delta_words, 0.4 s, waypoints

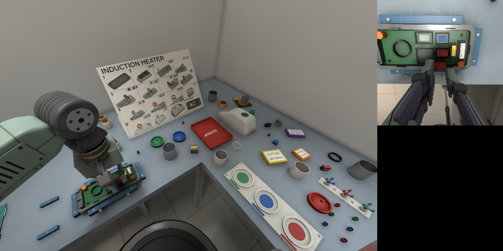R -207 400 192, 0 100 -1, 83 0 56, 17. Base. Camera 467, 0 68 73, 100 0 0

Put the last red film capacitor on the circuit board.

R down 9 tipaway 0 close 4 B500500500
